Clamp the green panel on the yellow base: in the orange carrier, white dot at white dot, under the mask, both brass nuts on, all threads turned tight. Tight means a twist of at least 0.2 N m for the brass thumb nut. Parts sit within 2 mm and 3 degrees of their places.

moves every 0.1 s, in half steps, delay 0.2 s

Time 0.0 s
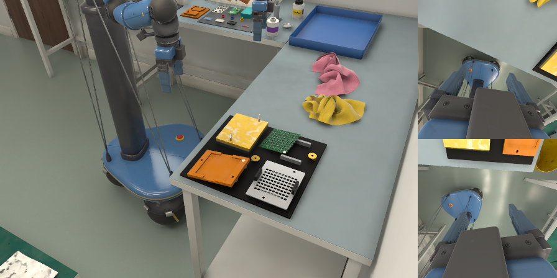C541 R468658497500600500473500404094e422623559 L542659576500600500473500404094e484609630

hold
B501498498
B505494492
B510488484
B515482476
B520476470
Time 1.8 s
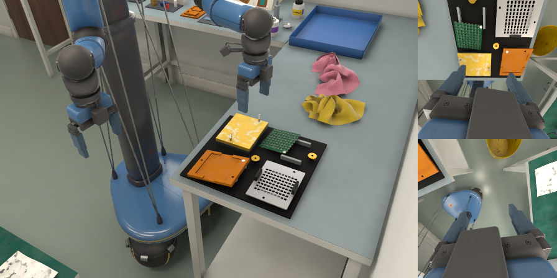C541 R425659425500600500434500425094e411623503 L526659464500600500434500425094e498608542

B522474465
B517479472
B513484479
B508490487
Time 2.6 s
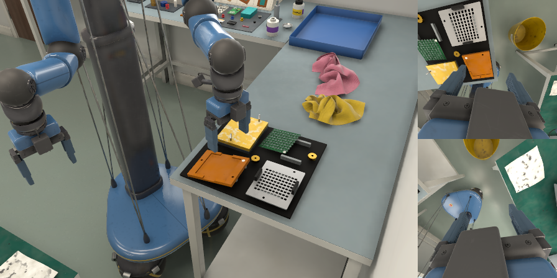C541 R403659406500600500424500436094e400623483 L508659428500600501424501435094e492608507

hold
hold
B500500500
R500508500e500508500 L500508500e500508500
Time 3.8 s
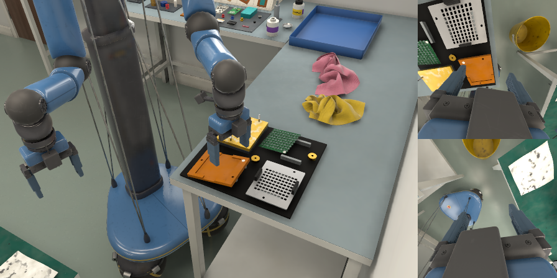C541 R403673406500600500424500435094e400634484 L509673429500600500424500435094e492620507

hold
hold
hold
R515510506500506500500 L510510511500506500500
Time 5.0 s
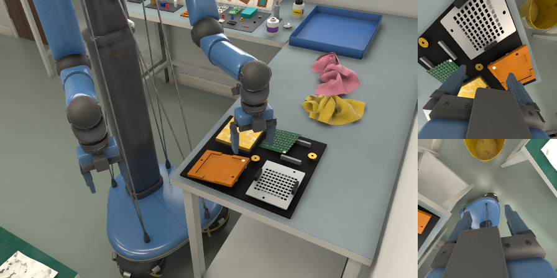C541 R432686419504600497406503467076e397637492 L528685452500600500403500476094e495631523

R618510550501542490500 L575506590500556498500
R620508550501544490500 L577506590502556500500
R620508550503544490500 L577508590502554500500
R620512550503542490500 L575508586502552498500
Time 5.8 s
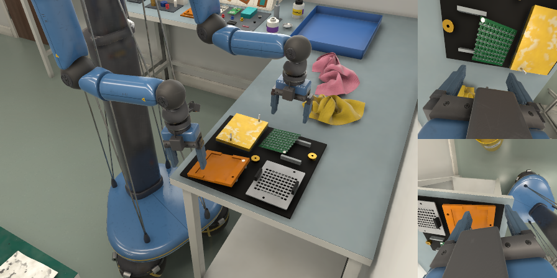C541 R484692441513599492406515531076e403638483 L560688490499600499415500553094e498635541

R553506521503518494500
R525502509501510496500
R508500503 L498500498
hold
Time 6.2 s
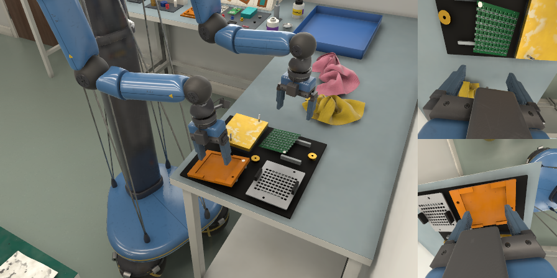C541 R499695448516598491414518548076e414637480 L563688493500600500420500560094e499635542

hold
R502510498
R503520495
R503522495500498500500
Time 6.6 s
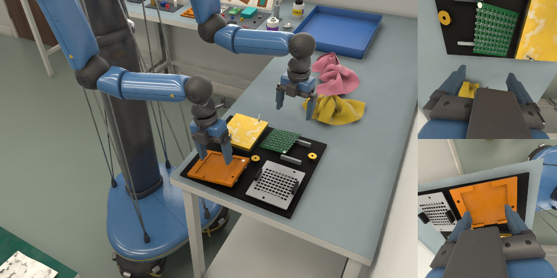C541 R500695448516598491415519549076e415636480 L563688493500600500420500560094e499635542

R504522497
R504518497
R502510498500500500518
R502506500
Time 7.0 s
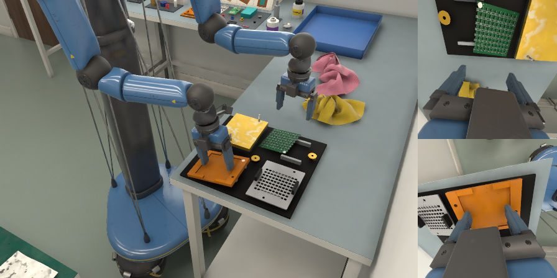C541 R501700447516598491414519548076e416636479 L563689493500600500420500560094e499635542

hold
hold
R498500500
hold
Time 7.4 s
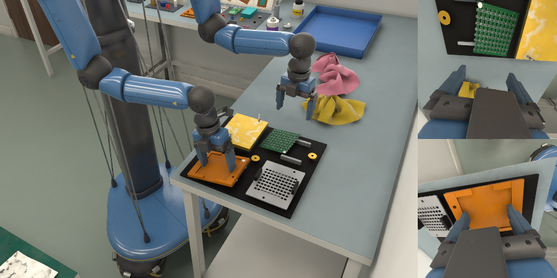C541 R501702447516598491414519548085e416636479 L563688493500600500420500560094e499635542

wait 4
R500484500
R503464504500496500500
R511444521499478504500
R520436542495458509500
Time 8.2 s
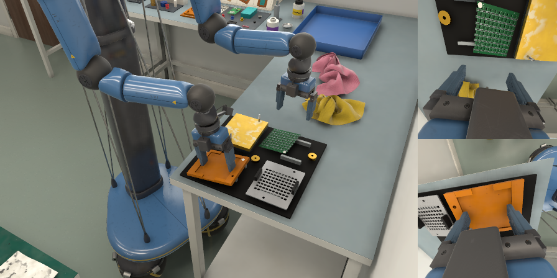C541 R501699447516598491414519548085e416636479 L563689493500600500420500560094e499635542

R530454558493438511500
R536482572496424513500
R539496575496418515500
R539498575498418512500
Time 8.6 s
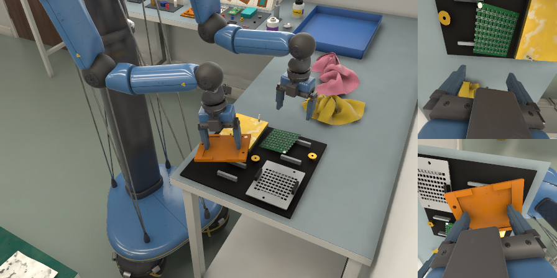C541 R506689457512599493402513512085e420635480 L563688493500600500420500560094e499635541

R537498576500418512500
R537498576499418510500
R537496576501418510500
R534498570503424510500
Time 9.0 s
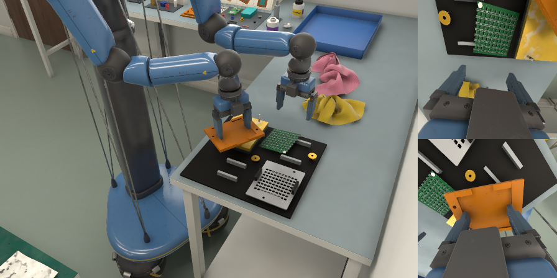C541 R514689474505600497413503450085e430633482 L563689493500600500420500560094e499635541

R525504551503444506500
R514510530503466504500
R504508514
R501500504500496500500
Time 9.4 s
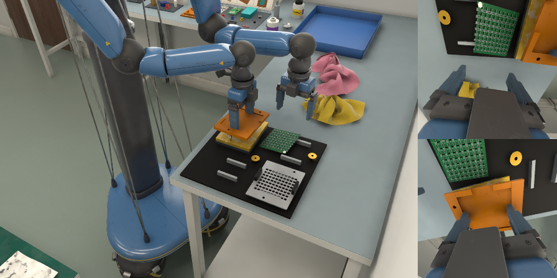C541 R521690488500600500448500415085e440628486 L563689493500600500420500560094e499635542

R500498500500500498500
hold
hold
hold
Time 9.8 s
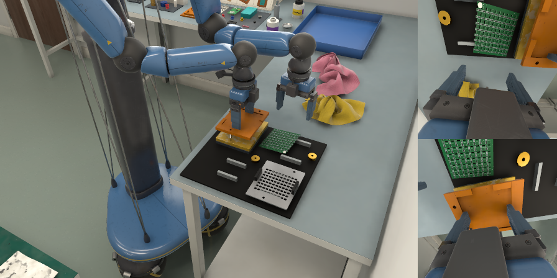C541 R521691489500600500451500413085e442628486 L563688493500600500420500560094e499635542

hold
R498500500
R498502498502500500500
R498506500
R500510500
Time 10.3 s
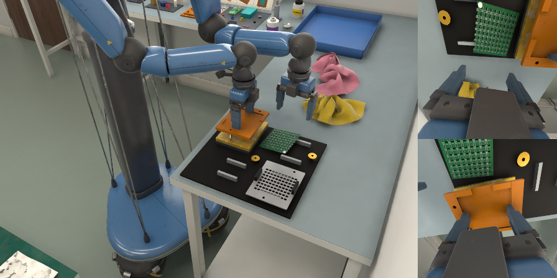C541 R521691489500600500451500413085e441628486 L563689493500600500420500560094e499635542

R500516500
R500522500
R500524500
R498522500500500500490
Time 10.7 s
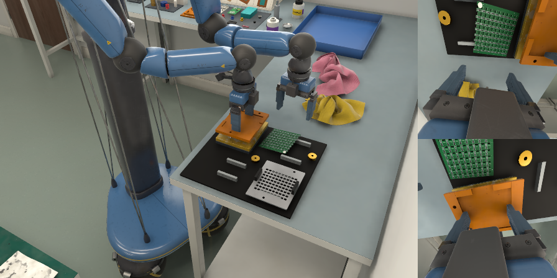C541 R521694489500600501451501413085e441628486 L563689493500600500420500560094e499635542

R498514500
R500508500
hold
hold
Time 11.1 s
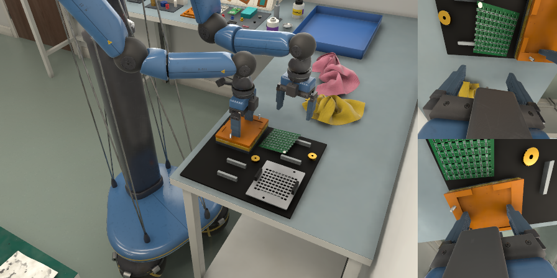C541 R521698489500600501451501413077e442627486 L563689493500600500420500560094e499635542

R500500500
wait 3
R500484498500496500500 L498520500497500496500
R505468493498488500460 L496540499495500493460
R517462475495460497460 L492542497488498486460
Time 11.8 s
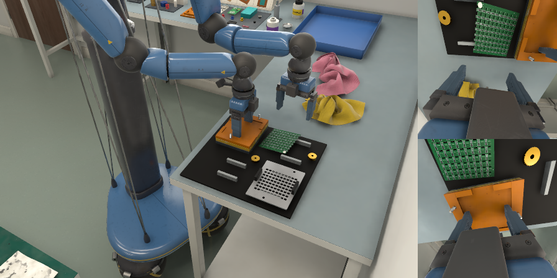C541 R521699489500600501451501413075e442627486 L563689493500600500420500560094e499635542

R530464457493430495460 L489534495483498478460
R537478446491414493500 L490520497488498484500
R540492442489408493500 L496504499495500495460
R542500440487404496460 L500500498500500498460
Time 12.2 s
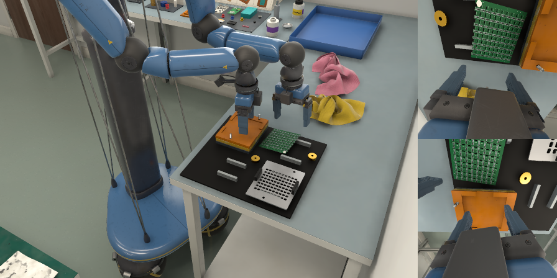C541 R525692483503600498479499402075e444627485 L561697493511599492420513558086e492637547

R544502439485406496460 L502500498500500500460
R541510444484410498463 L502500500500500500460
R534520451484418498500 L500498502500500500472
R522528469490446499500
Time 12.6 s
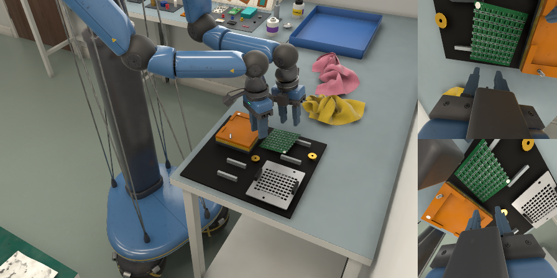C541 R534691470509599493548490413035e450623481 L561698492513599490420517558028e490637548

R508530487494476499500
R502520498
hold
R500498500500500500500
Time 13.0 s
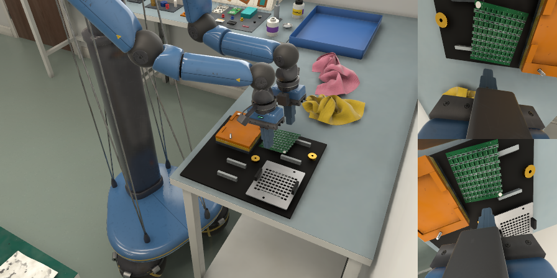C541 R540697462513599490579483441000e455619478 L561698492514599490420517558000e490637548

hold
hold
R498510502 L500510498
R498522502502502500500 L502522498500502500500
R500526502 L502526498
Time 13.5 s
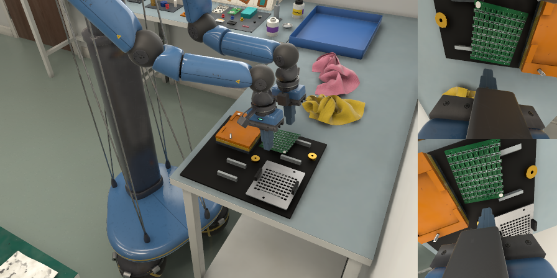C541 R540698462514599490580483442000e455619478 L561698492513599490420517558000e490637548

R500524500 L500524500
R500518502 L498518498
R505512505 L495512495
R505506509 L493506493
